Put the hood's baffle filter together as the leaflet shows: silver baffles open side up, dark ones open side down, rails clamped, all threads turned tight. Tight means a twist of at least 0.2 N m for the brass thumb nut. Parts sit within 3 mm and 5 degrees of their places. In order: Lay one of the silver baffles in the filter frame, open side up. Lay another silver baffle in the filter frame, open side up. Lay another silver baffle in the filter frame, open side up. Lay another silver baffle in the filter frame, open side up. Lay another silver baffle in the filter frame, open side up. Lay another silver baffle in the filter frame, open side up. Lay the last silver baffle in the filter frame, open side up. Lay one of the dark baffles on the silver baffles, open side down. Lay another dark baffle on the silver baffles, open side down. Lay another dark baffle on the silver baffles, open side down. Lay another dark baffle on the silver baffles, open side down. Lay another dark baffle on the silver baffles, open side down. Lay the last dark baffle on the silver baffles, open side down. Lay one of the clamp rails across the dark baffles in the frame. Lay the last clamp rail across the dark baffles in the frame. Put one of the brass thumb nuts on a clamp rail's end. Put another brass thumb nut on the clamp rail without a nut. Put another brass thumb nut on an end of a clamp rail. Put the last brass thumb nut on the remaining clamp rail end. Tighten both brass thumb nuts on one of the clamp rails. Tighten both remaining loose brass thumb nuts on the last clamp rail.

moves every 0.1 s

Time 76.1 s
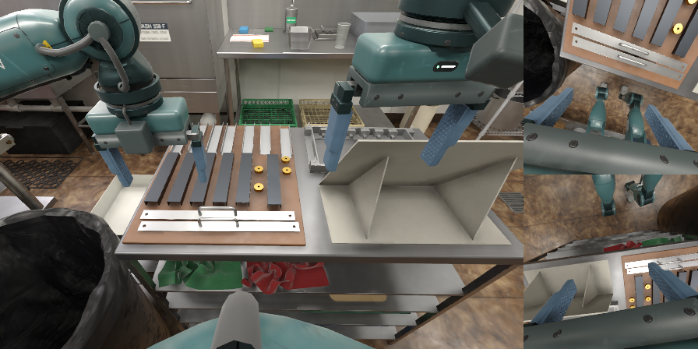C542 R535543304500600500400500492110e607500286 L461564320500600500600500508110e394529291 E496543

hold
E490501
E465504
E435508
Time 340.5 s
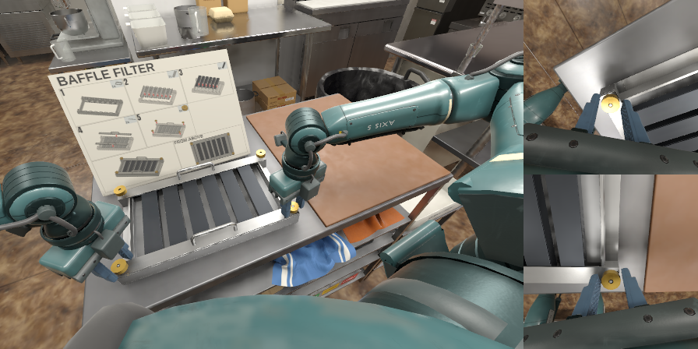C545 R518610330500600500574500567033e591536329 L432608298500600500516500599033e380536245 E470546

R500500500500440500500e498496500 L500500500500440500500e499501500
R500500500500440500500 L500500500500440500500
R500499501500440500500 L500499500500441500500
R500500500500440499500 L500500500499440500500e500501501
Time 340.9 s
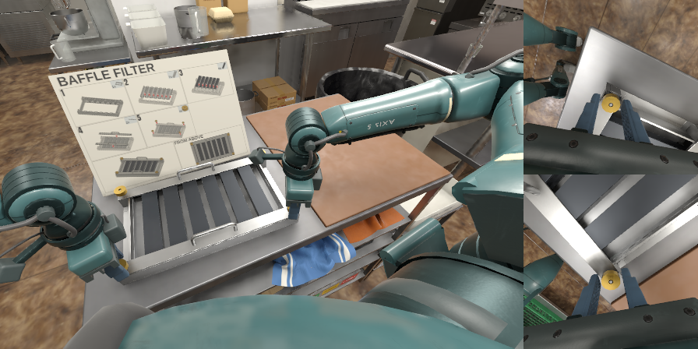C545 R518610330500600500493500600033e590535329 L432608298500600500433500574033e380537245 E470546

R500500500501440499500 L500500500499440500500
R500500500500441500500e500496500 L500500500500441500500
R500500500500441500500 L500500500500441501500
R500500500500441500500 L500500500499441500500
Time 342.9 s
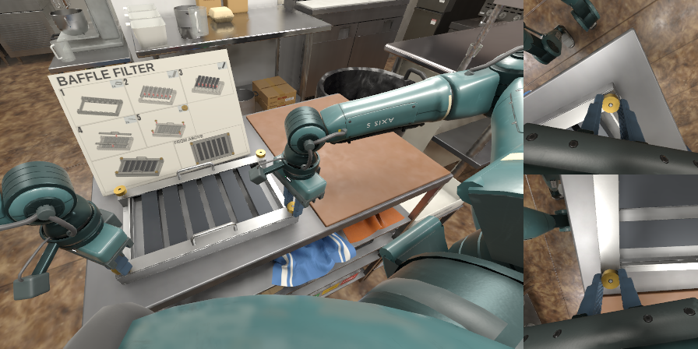C545 R518610330501600500455500589024e590534329 L432608297500600500409500542024e380537245 E470546

R499501500500559501500 L500500500500559499500
R499501500500560501500 L501501500500560499500e500497501
R499501500500560501500 L501501500500560499500
R499501500501560501500 L501501500500560499500
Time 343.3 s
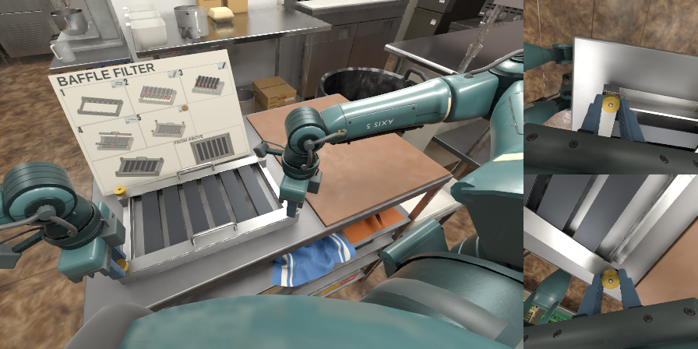C545 R518610330501600499542500591024e590536329 L432608298500600500476500597024e380536245 E470546

R499501500501560501500e501501500 L501501500500560499500
R499501500501560501500 L501501500500560499500
R499501500500559501500 L501501500500559499500
R499501500500560501500e501502500 L501501500500560499500
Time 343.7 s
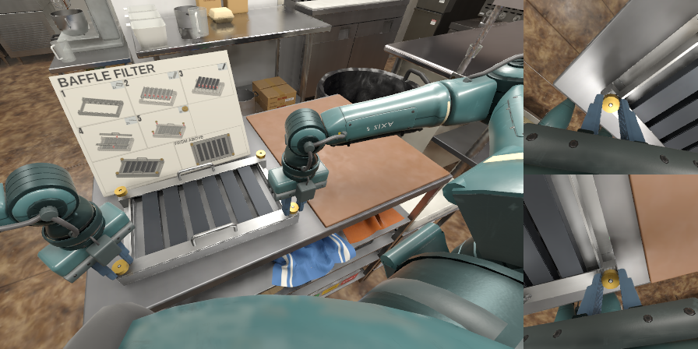C545 R518610330500600500597500524024e591537329 L432608298499600500561501579024e381536246 E470546

R499501500500560501500 L501501500500560499500e499496499
R500501500500560501500 L501501500500560499500
R500501500500559501500e500500500 L501501500500559499500
R500501500500556501500 L501501500500556499500
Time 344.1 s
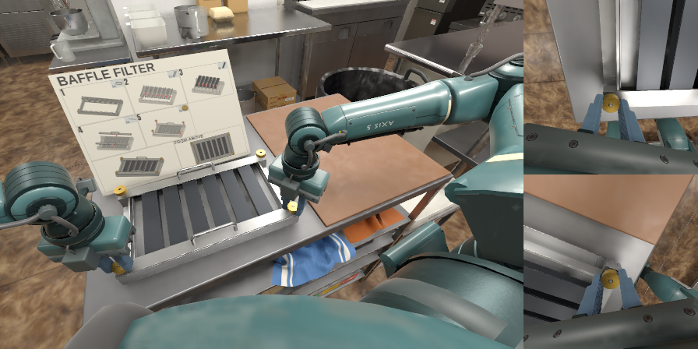C545 R518610330500600500579500439024e591537329 L432608298499600500600501502024e381534246 E470546

R500501500500535500500 L500501500500535499500
L500501500500512499500
L500501500500502499500
R500501500500500500500
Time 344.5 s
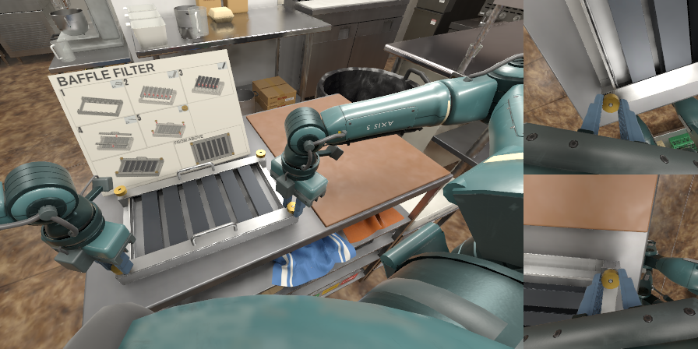C545 R518610330500600500565500424024e591537329 L432608298499600500598501481024e381534246 E470546

hold
R500501500500496500510 L500501500500495499510
R500501500500475500509 L500501500500475499509
R500500500501452500500 L500500500500452499500
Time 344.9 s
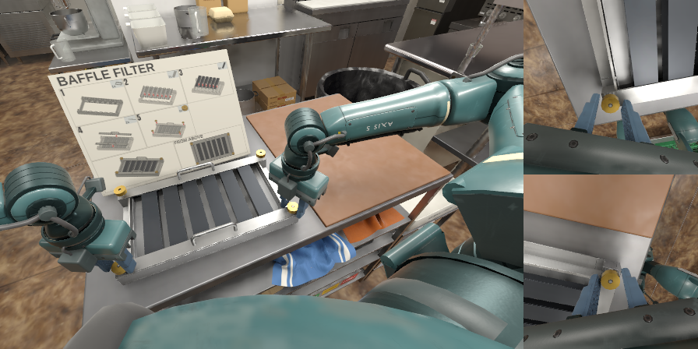C545 R518610330500600500582500443033e591537329 L432608298500600500600500506034e381535246 E470546

R500499501501442500500 L500499500500442500500e500501500
R500500500500441500500 L500500500500441500500
R500500500500440500500e500499501 L500500500500440500500e500500500
R500500500500441500500 L500500500499440500500
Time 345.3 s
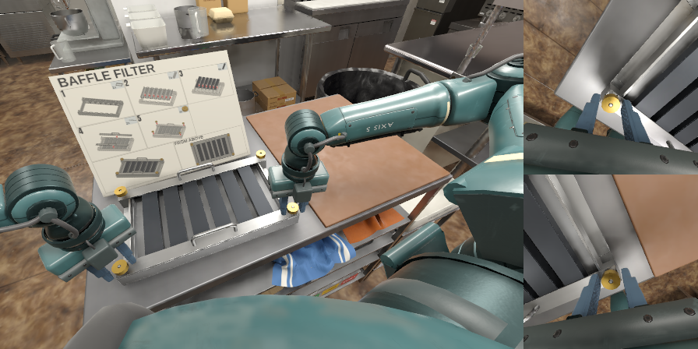C545 R518610330500600500596500528033e591537329 L432608297500600500557500582033e381535245 E470546

R500499500500441500500e500498501 L500499500500441500500
R500500500500440500500 L500500500500441500500
R500500500500440500500 L500500500500440500500
R500500500500440500500e499496500 L500500500499440500500e499501500
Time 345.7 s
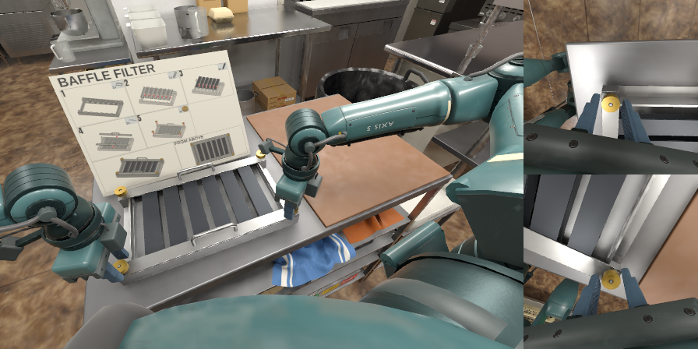C545 R518610330500600500537500593033e591537329 L432608297500600500471500596033e380537245 E470546

R500500500500441500500 L500500500499441500500
R500500500500441500500 L500500500500441500500
R500500500500441500500 L500500500500440500500e499500500
R500500501501441500500e499498500 L500500500500440501500
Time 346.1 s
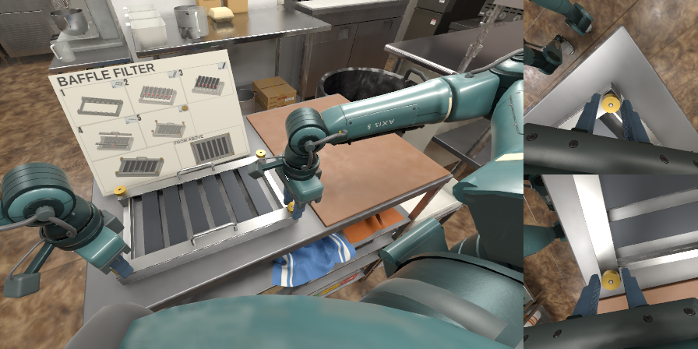C545 R518610330500600500452500588033e590535329 L432608298500600500407500538033e380537245 E470546

R500500500501440499500 L500500500499441501500
R500500500500440499500 L500500500499441500500
R500500500500440500500e499496500 L500500500500440500500
R500500500500449500467 L500500500500448500467
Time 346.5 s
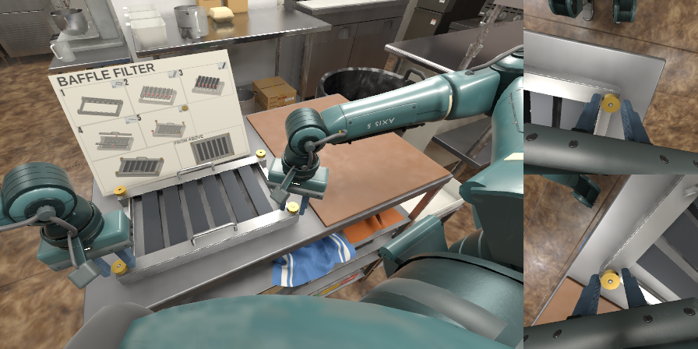C545 R518610330500600500402500518033e590534329 L432608297500600500412500453033e380538245 E470546

R500500500500490500500 L500500500500490500500
R500500500500535500500 L500500500500535500500
R500500500500556500500 L500500501500556500500
R500500500500560500500 L500500501501560500500e500494501
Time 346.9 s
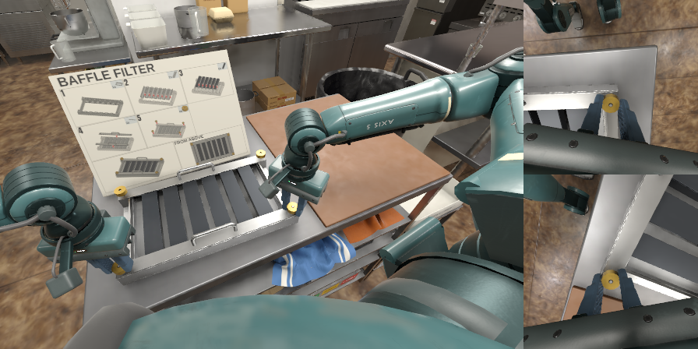C545 R518610330500600500422500562024e590535329 L432608297500600500400500499024e380538245 E470546

R500500500500560501500e500501499 L500500501501560500500
R500500500500559501500 L500500501501559500500
R500500500500559501500 L500500500501560500500
R500500500500560501500e500500499 L501500500501560499500
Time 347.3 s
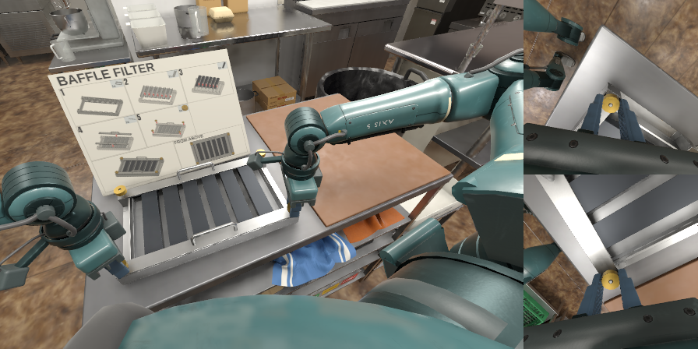C545 R518610330500600500499500600024e590535329 L432608297500600500437500577024e380536245 E470546

R500500500500560501500 L501500500501560499500
R500500500500557501500 L501500500500558500500
R500500500500492500500 L500500500500492500500
hold
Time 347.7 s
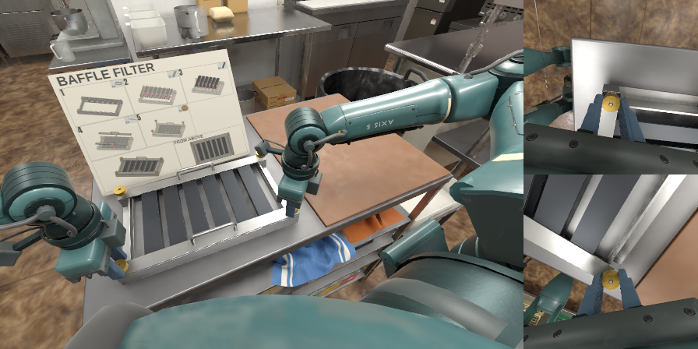C545 R518610330500600500528500596024e590536329 L432608298500600500463500593024e380536245 E470546

hold
hold
hold
R500500500500515500500
